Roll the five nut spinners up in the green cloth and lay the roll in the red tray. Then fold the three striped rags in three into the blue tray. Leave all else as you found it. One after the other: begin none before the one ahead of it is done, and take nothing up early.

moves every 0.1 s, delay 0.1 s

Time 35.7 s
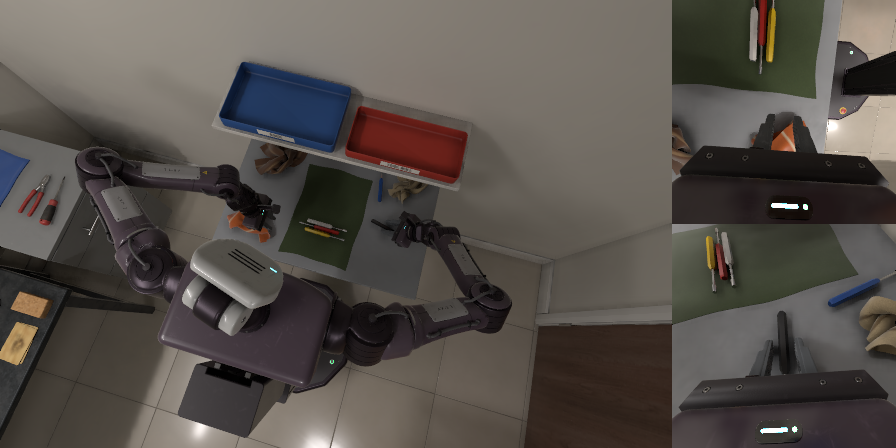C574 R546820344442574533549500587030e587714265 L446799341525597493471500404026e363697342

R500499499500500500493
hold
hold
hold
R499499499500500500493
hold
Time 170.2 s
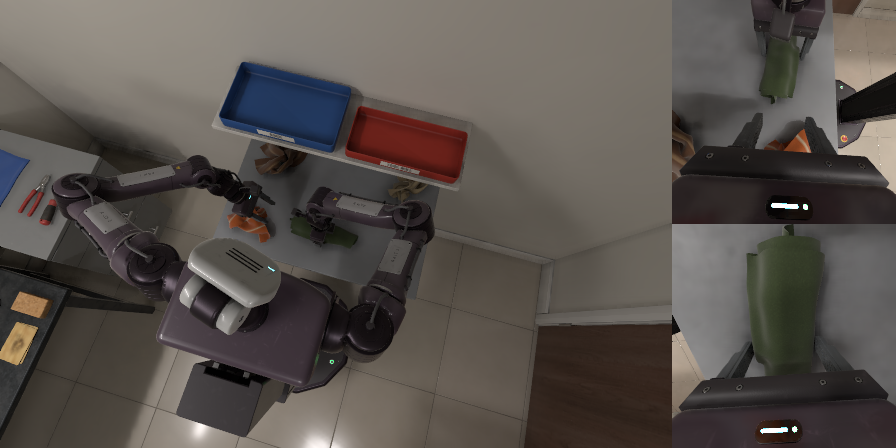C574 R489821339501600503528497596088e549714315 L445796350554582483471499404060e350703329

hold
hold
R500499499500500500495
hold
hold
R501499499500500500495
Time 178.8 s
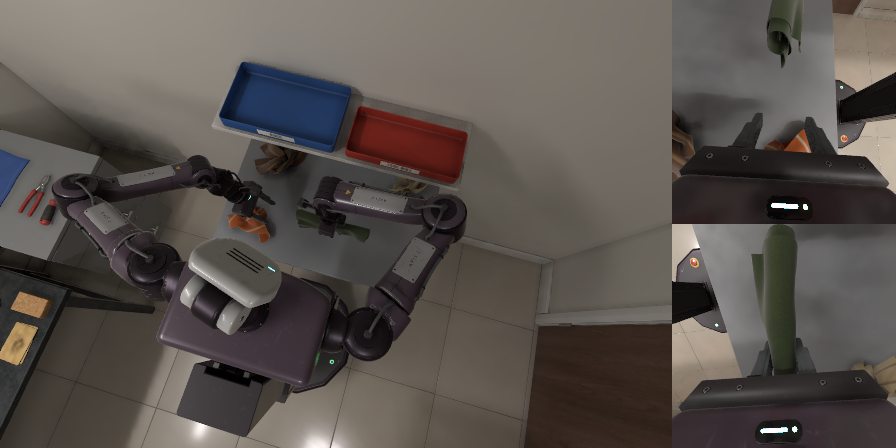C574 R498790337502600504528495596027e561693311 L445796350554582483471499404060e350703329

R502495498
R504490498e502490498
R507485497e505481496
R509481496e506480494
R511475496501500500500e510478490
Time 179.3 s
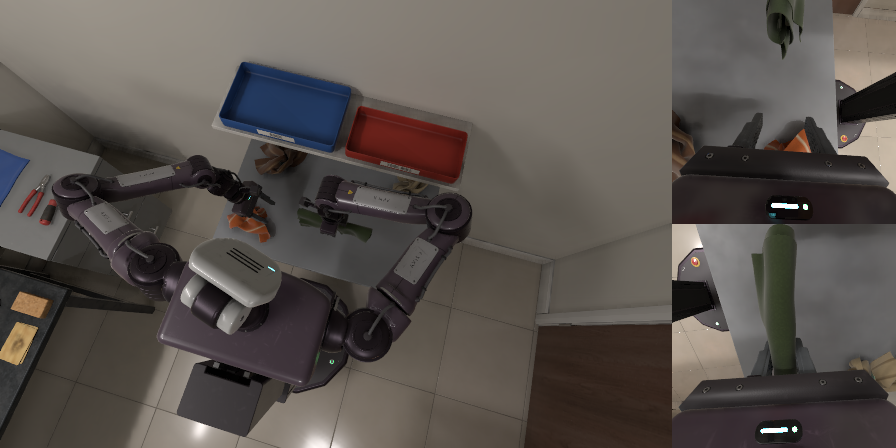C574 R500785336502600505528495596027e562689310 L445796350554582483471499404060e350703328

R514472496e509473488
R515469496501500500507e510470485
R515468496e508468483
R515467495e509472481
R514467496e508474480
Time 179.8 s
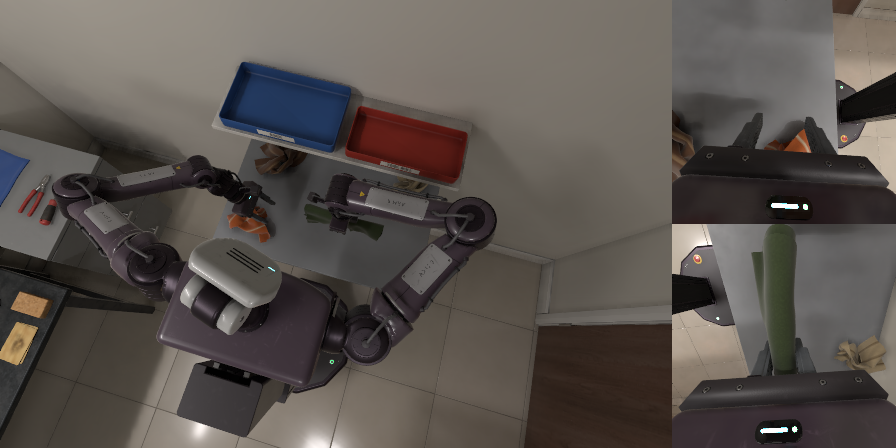C574 R508769334502600506528493596027e568674303 L445797350554582483471499404060e350703329

R515467497501499500500e506473478
R515467498e506477478
R515467498e506482479
R514467499501500499500e503479478
R514467500e501478477
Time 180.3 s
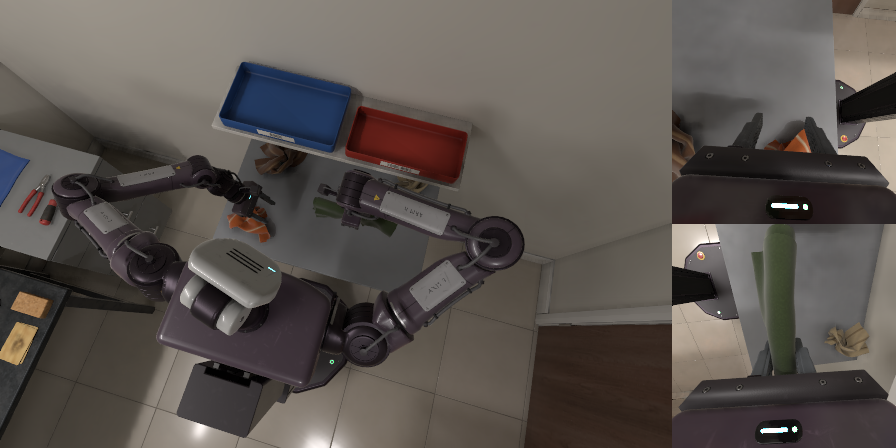C574 R516751334502600508528492596027e572660290 L445796350554582483471499404060e350703329

R514466501501500500500e499477476
R514466502501500500500e499480478
R513467502502500499500e498483480
R513467502e496483480
R514466502501500499500e496485481
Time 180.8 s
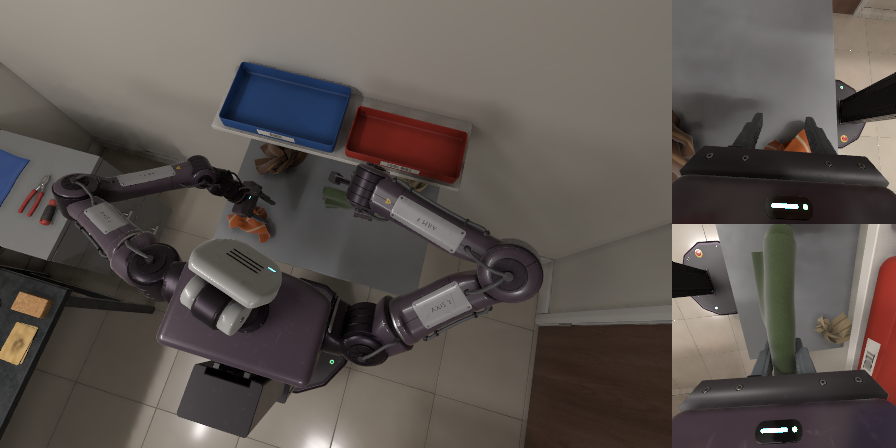C574 R523733335503599510527489596027e572649277 L445797350554582483471499404060e350703329

R514467502e498490484
R514468502501500500500e498493487
R514469506502500500500e496491490
R515472510e490485492
R515477514501500499500e487485498
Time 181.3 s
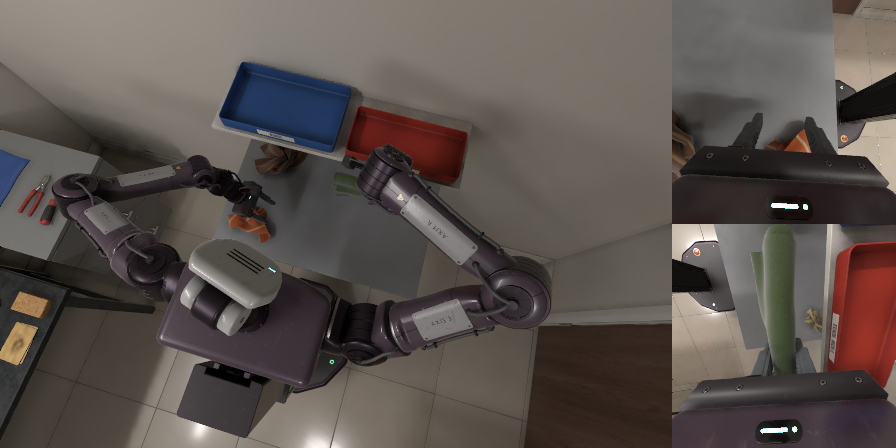C574 R531715338503599513527487595027e571643267 L445796350554582483471499404060e350703329

R514482518e488491505
R513488522e490495511
R512493524e491496515
R511497523e491497516
R511499523
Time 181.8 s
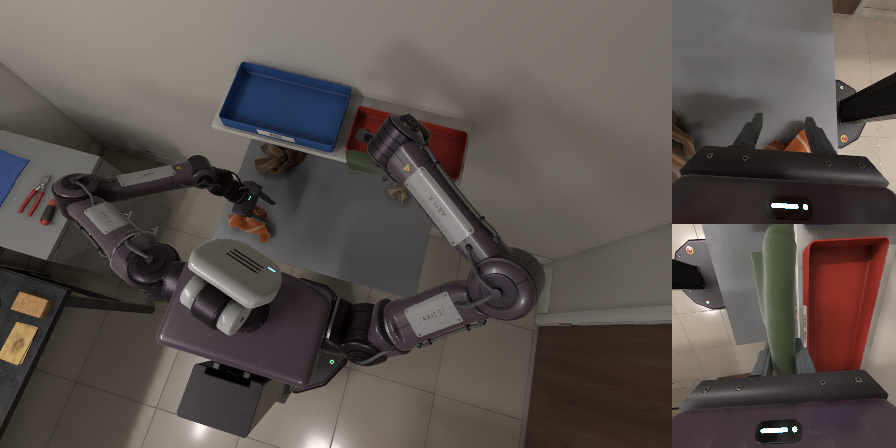C574 R538708350504599513527487595027e565638270 L445796350554582483471499404060e350703329

R510499523
R510499523
R510500522
R510500523
R510499523
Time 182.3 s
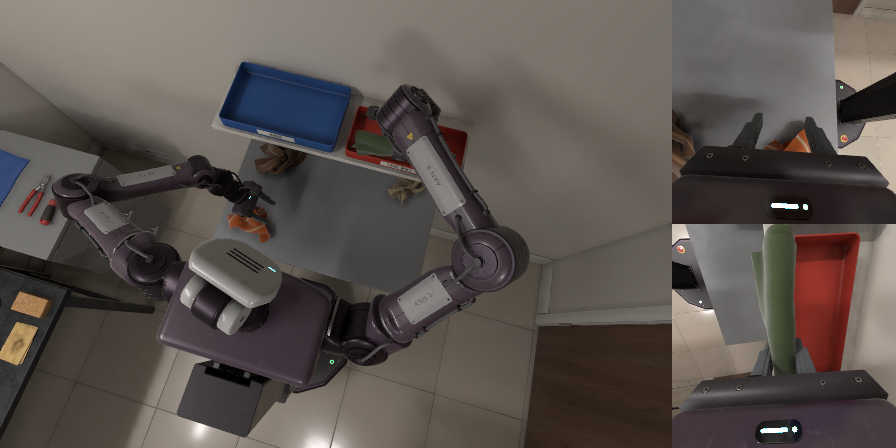C574 R544709363504599513527487595027e560638279 L445796350554582483471499404060e350703329

R510499523501500500500
R510499523
R510500522e484503520
R511500522
R510499523
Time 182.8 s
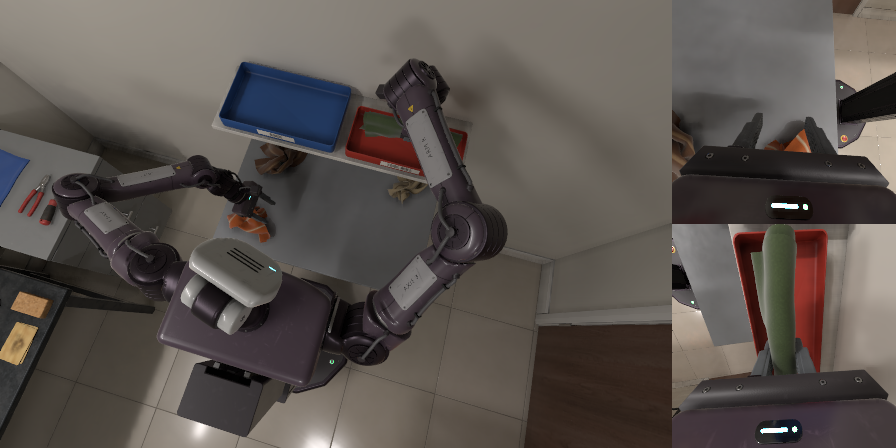C574 R549709377504599513527486595027e553639290 L445797350554582483471499404060e350703329

R509503520
R507508515
R505511509
R503512503
R502513500
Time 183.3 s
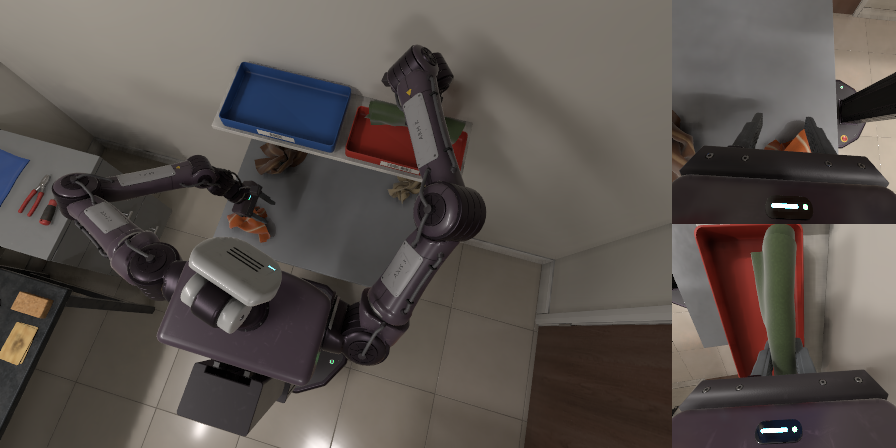C574 R553713386504599513527486595027e548644299 L445797350554582483471499404060e350703329

R501512498
R500511498
R500510498
R500506498
hold
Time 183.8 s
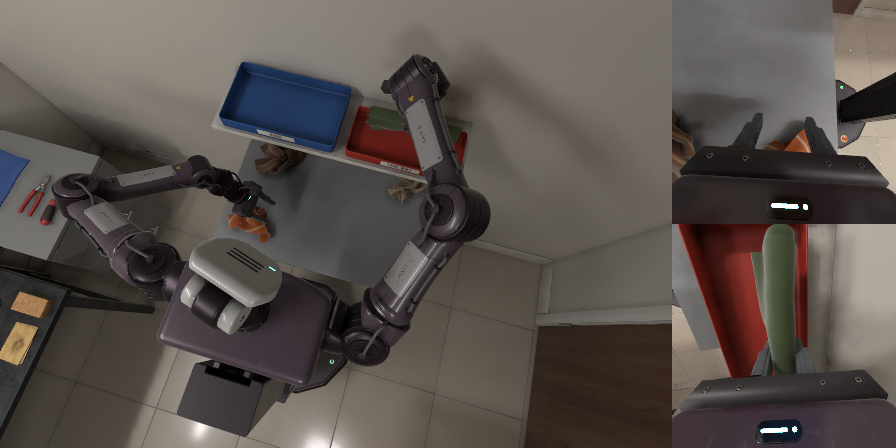C574 R553719386504599514527486595027e551646300 L445796350554582483471499404060e350703328

hold
hold
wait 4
R500504497
R500509497
R501512498
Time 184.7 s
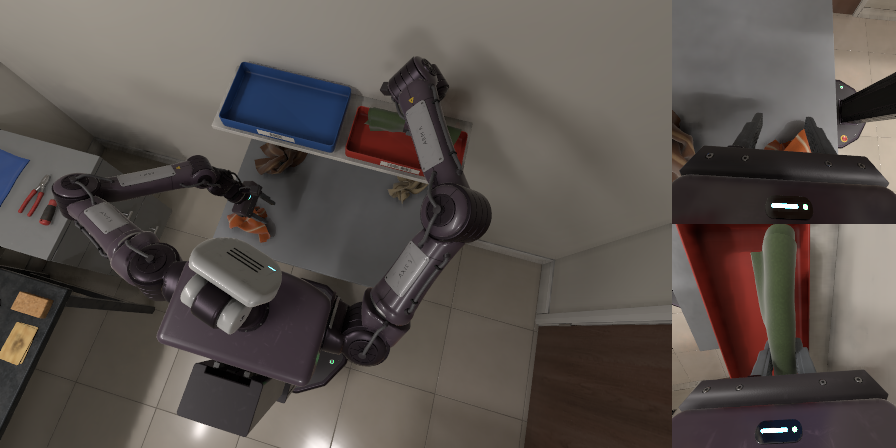C574 R553721386504599514527486595027e552647299 L445796350554582483471499404060e350703329

R501514498
R500513497
R499511496e507509503
R498508493e509509501
R498506491e508507499
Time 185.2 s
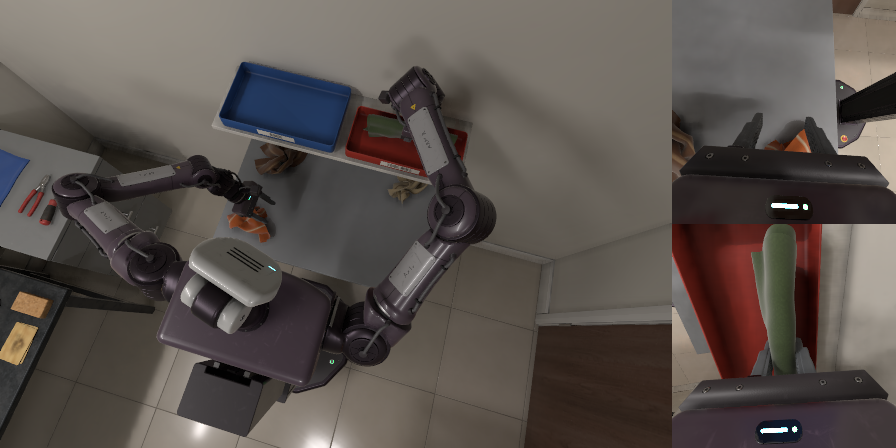C574 R553728385504599514527486595027e555650300 L445796350554582483471499404060e350703329

R498504490
R498503490
R498503490
R498503490
R498503490
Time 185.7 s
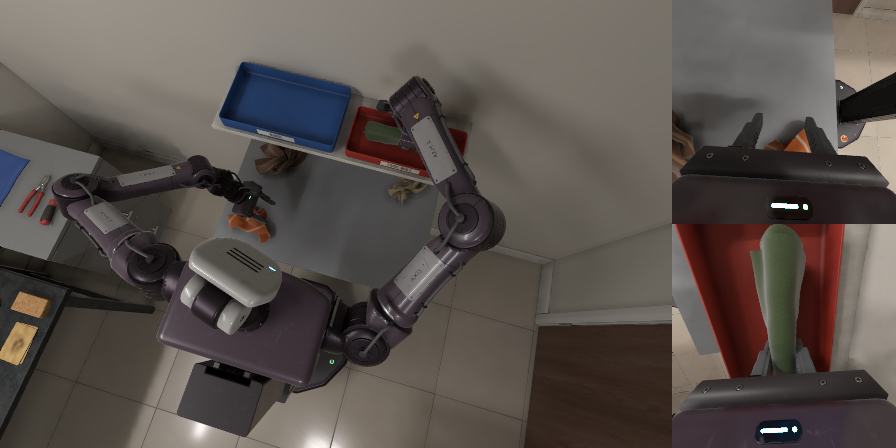C574 R551731381504599514527486595027e560652297 L445796350554582483471499404060e350703329

R498504490
R498505491
R499505492
R499504494
R500504496
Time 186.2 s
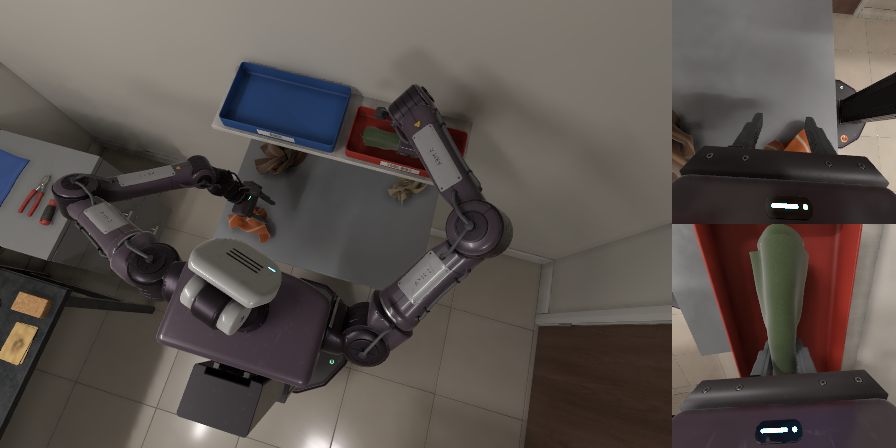C574 R550732377504599515527485595027e563652294 L445796350554582483471499404060e350703329

hold
hold
hold
R501505497
R500506496
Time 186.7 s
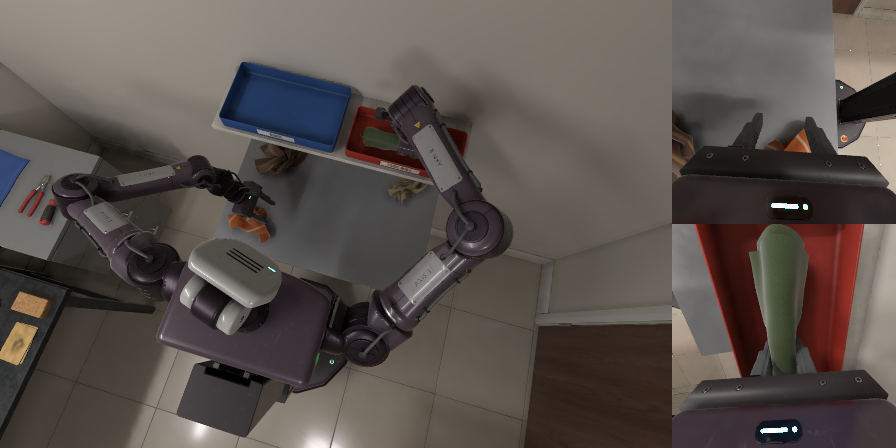C574 R550732377504599515527485595028e563652294 L445797350554582483471499404060e350703329

R500507496
R501508496
R501499499500500500507
R501498499499500500500
hold
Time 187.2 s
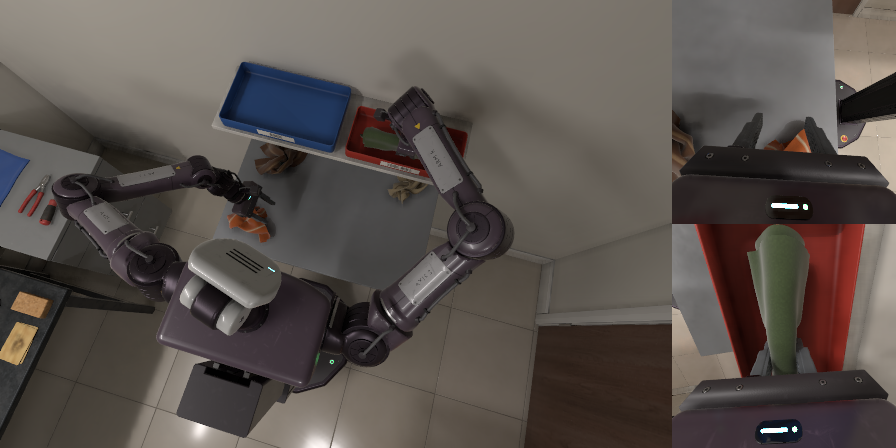C574 R550732377504599515527484595027e564652293 L445797350554582483471499404060e350703329

R500501498500500500507
R500501498500500500500
hold
R501501498499500500540
R501501499
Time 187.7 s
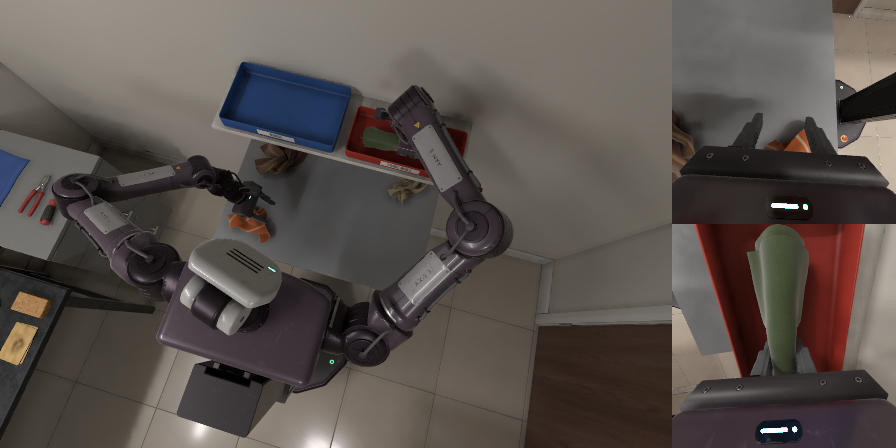C574 R550732377504599515527485595028e563652294 L445796350554582483471499404060e350703329

R501502501
R502502502
R502502503
R502501503
R501500502
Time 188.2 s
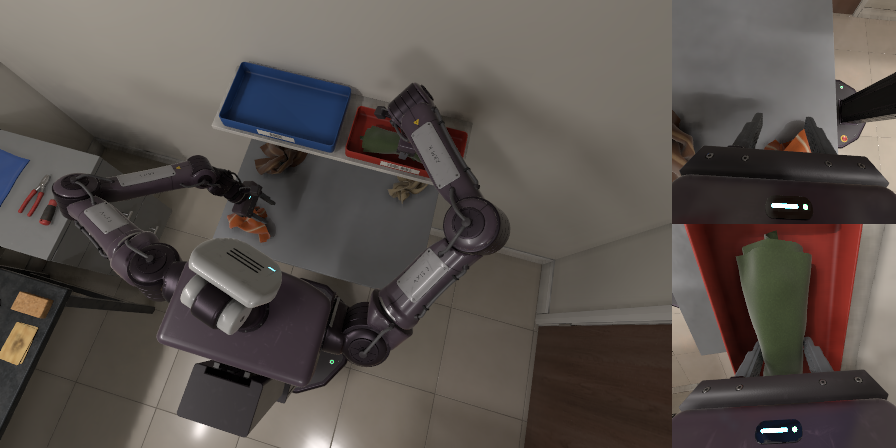C574 R551733379504599514527486595062e562652295 L445797350554582483471499404060e350703329

R501500500
hold
R501495498
R500489499
R500482499
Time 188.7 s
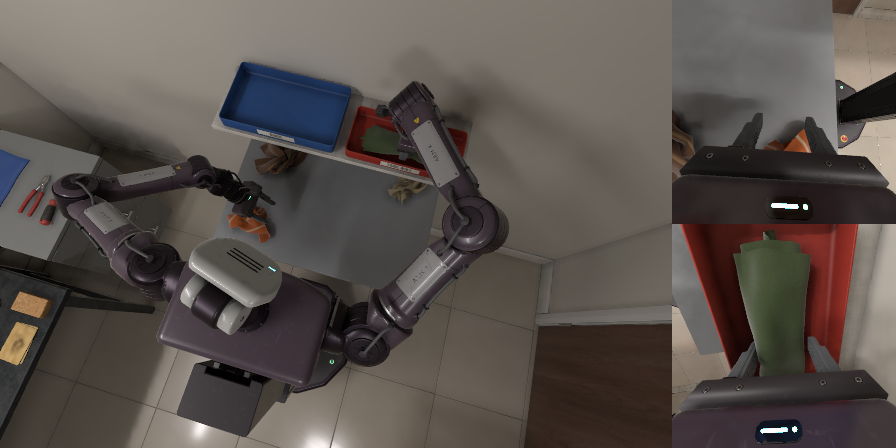C574 R551732379504599514527486595068e562652296 L445796350554582483471499404060e350703329

R500477498
R499473497
R498471495
R496473487500500501500
R493478475501500502500e507489481
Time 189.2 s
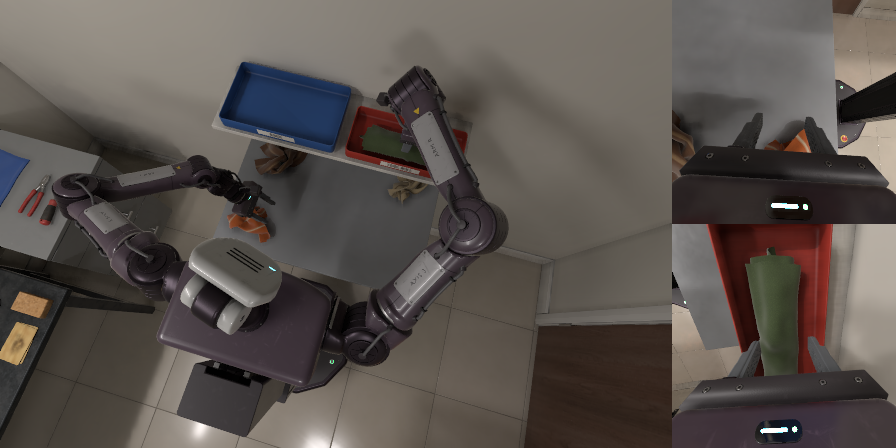C574 R550718378504599514527485595068e559647294 L445796350554582483471499404060e350703329

R491486465501500503500e516491471
R489494458501499504500e518493466
R488499456501499504500e519498465
R487500456501500504500e521504466
R486500456501500504500e521509468
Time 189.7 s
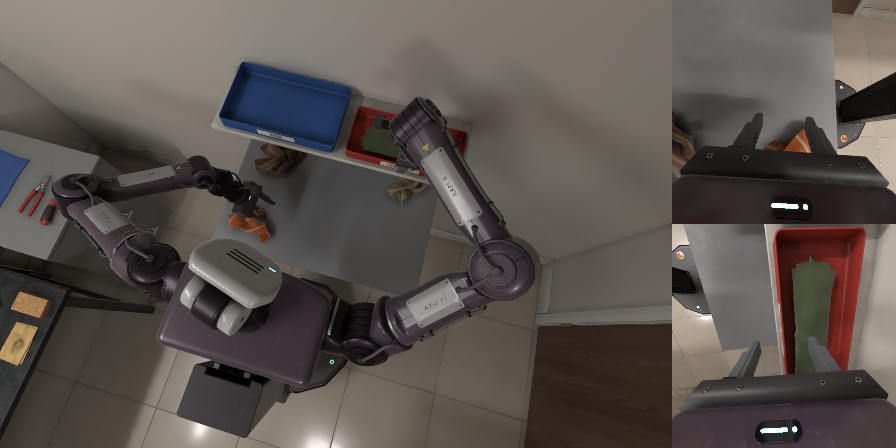C574 R544713358498599517527484595068e567643277 L445796350554582483471499404060e350703329

R486500456501499503500e520512469
R487505458501499504500e519516470
R488513460502499505500e521524473
R490524468502499505500e521530480
R495535479502499504500
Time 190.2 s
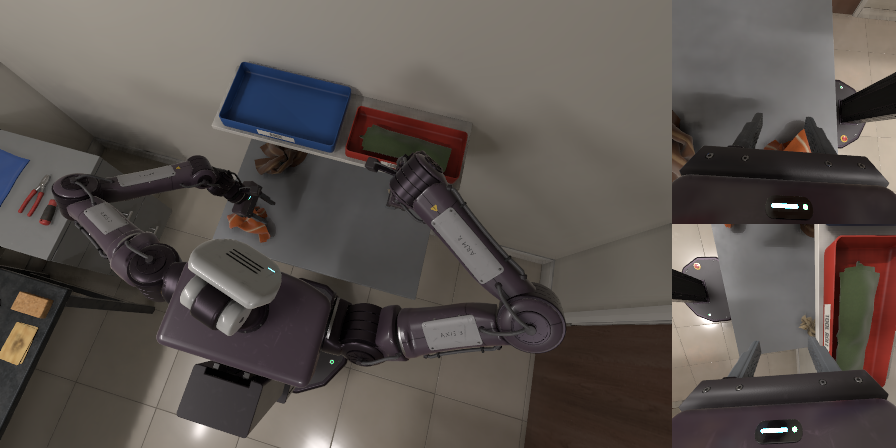C574 R537717336491597521527483595068e579652258 L445796350554582483471499404060e350703329

R498542488502499504500
R498543493502499505500
R498544494502499504500
R499544494503499504500
R499543494503500504500e510535493
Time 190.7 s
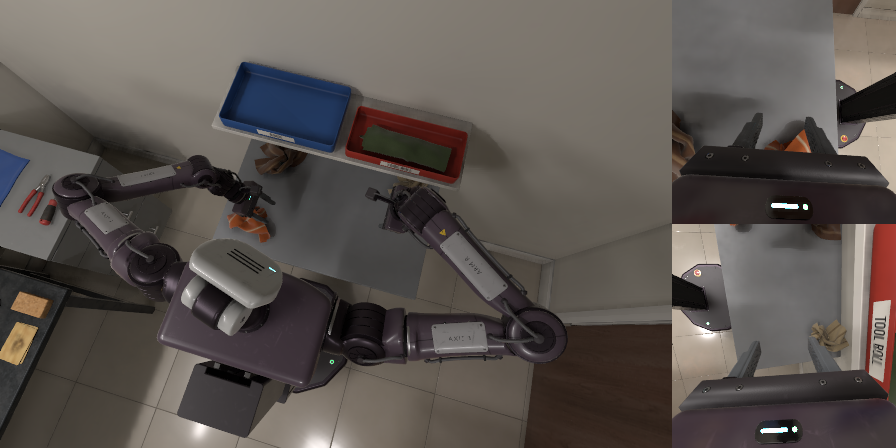C574 R536741331483596524527481595068e588669252 L445796350554582483471499404060e350703329

R499543494503500504500e508537493
R500544494503499504500e505531490
R499544495503499504500e502524492
R499543495503500504500e501519492
R499543494503499504500e501516493
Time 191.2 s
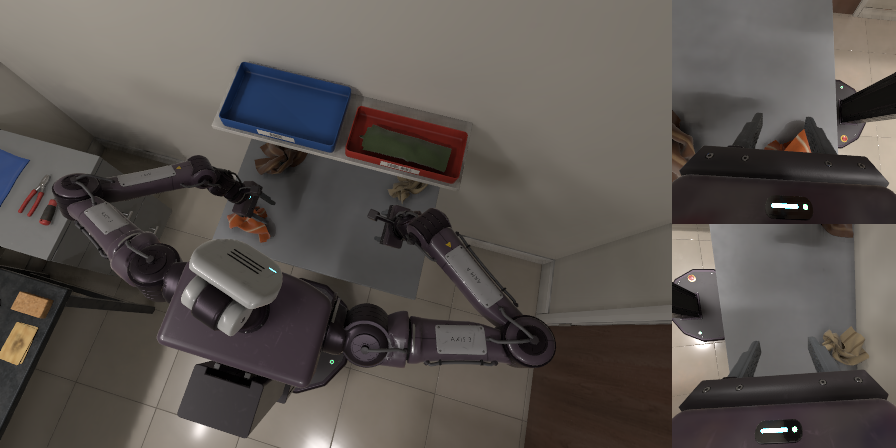C574 R535766329475592529527478594068e591686247 L445796350554582483471499404060e350703329

R499542494503499504500e501513495
R499542495503499504500e501511499
R499538495503499503500e500510502 Le501502500
R499531496502500503500e500508504
R499524496502500502500e499507504
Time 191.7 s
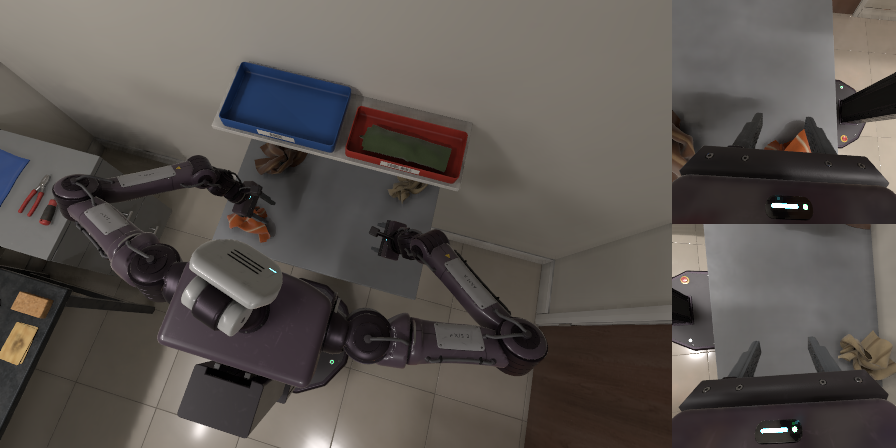C574 R535788326468589532527476593068e591693245 L445796350554582483471499404060e350703328

R500516497502500501500e500505502
R500508498501500501500e500503501
R499503499
hold
hold
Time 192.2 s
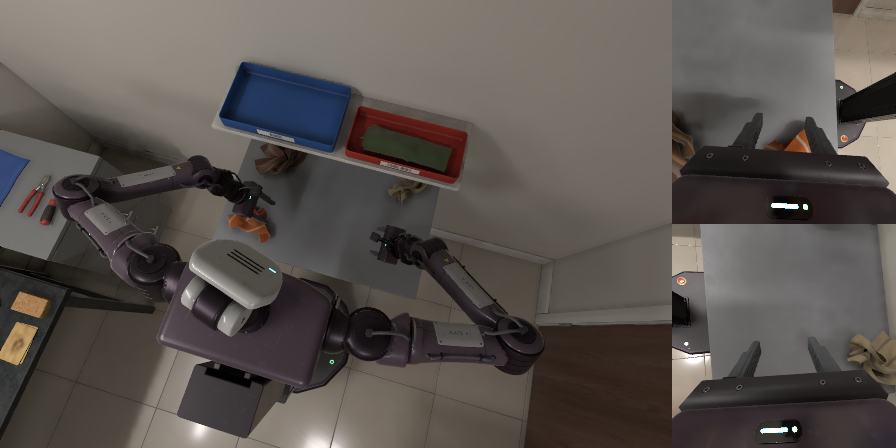C574 R535795325466588534528475593068e591696246 L445796350554582483471499404060e350703328

R500499499
hold
hold
R499499500
R499499501
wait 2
L499499499500500500493
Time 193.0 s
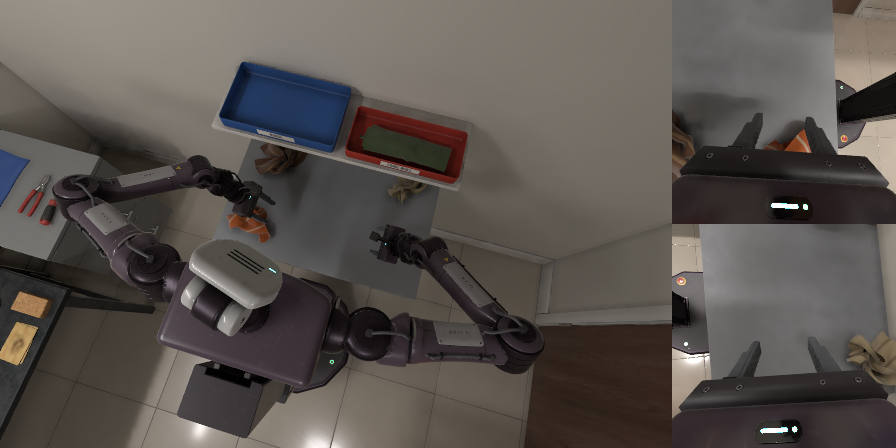C574 R535795326466588534528475593068e591696246 L445796350554582483471499404060e350703328

L497499498501500502500
L494499498502500505500
L490499498502500508500
L486499498503500510493
L484499497504500511500
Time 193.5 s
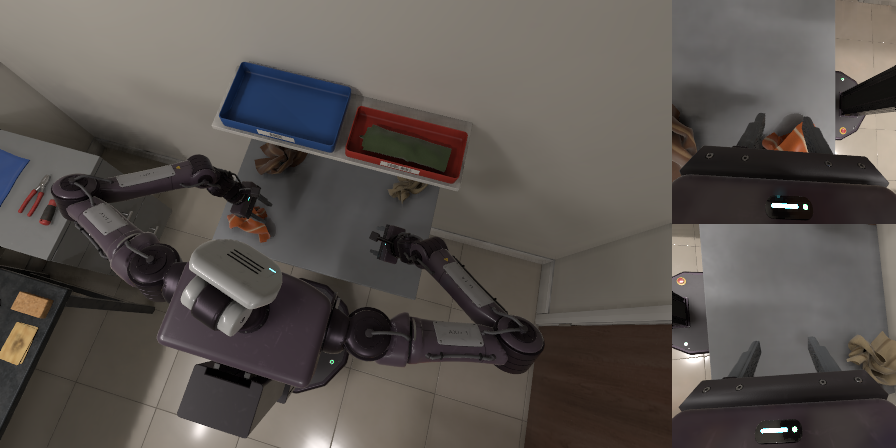C574 R535795326466588534528475593068e591696246 L442796349546587485471499404047e350703328

L482499496504500513500e503494505
L481498496504500514500e505494507
L481498497505500514500
L483498497504500512500
L486498498503500510497
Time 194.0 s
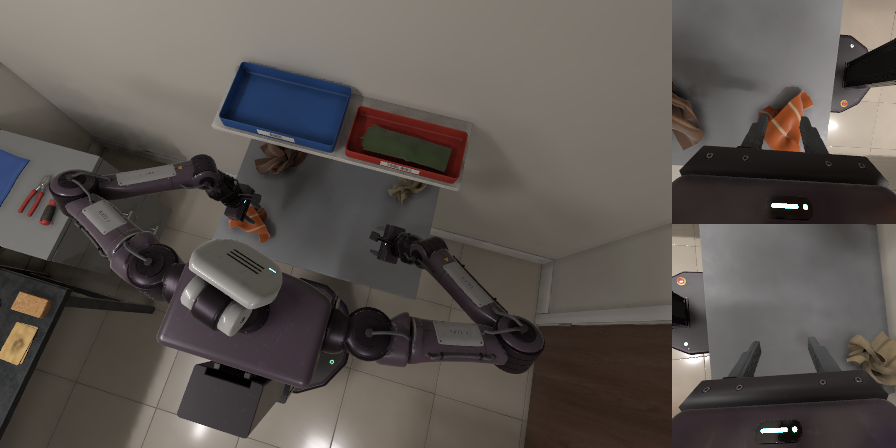C574 R535795326466588534528475593068e591695246 L432796348524597493471500404046e351700330

L490498498502500508497
L493499498502500506500
L496499499501500503497
hold
hold
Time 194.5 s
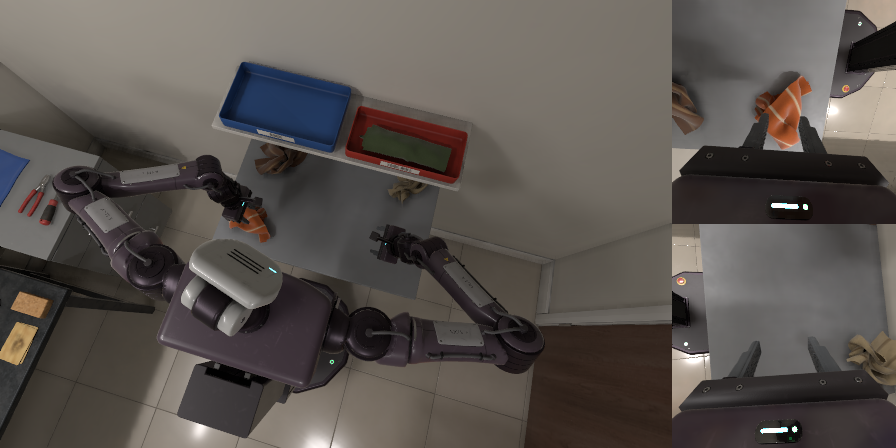C574 R535795326466588534528475593068e591695246 L428795347513599496471500404043e352700332

hold
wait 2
L502504496501500501517
L506508493501500502500
L510512490501500504500
L512517489501500505500
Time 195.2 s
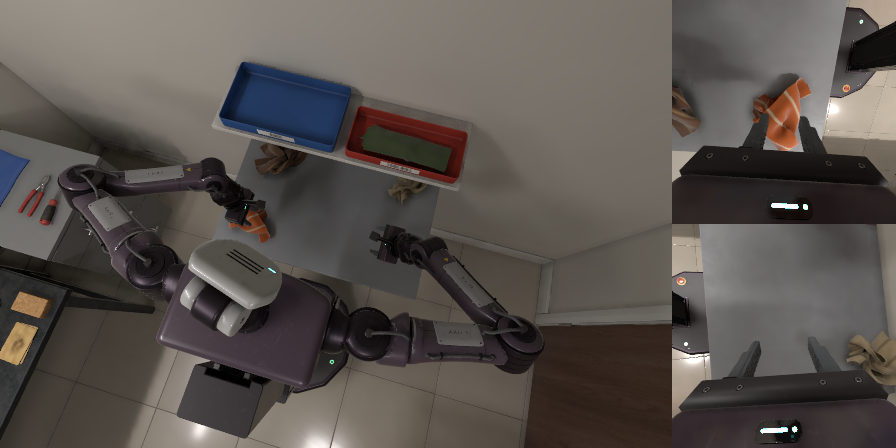C574 R535795326466588534528475593068e591695246 L430797346511599497471500404048e354701334

L514520487502500506500
L515522486502500506500
L512522488502500505500e528514517
L508521491501500503500e521511511
L504518496e512509505
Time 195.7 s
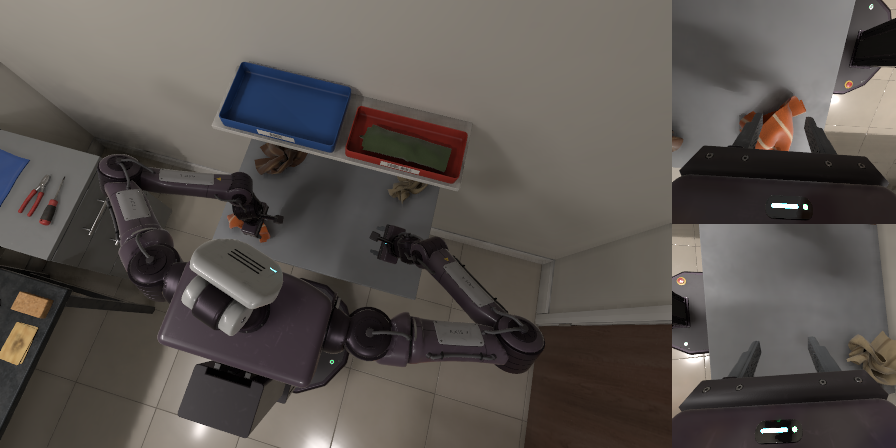C574 R535795326466588534528475593068e591695246 L437809340501600500471500404060e368708344

L500516498
L499515499
L499515499
L499513499
L499510500
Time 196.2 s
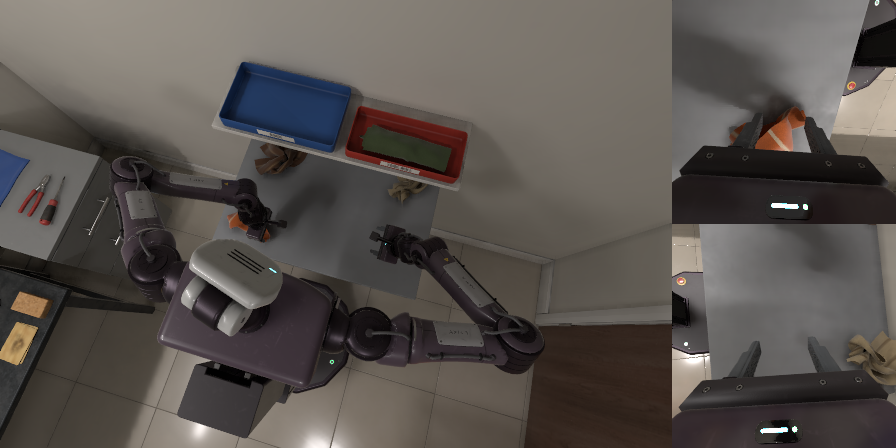C574 R535795326466588534528475593068e591696246 L438818339500600499471500404060e372713345

hold
L500501499
L500500499
hold
L499499499500500500493
hold
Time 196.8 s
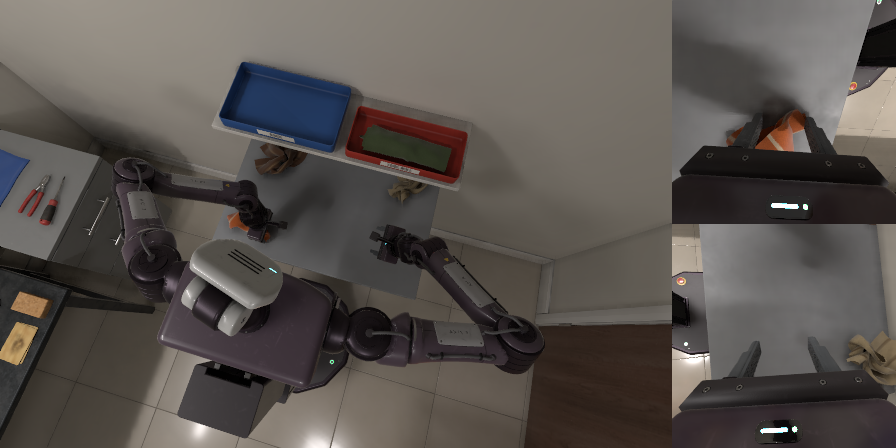C574 R535795326466588534528475593068e591696246 L438821339500600500471500404060e373714345

hold
hold
L499500500501500500493
hold
L500500499500500500493
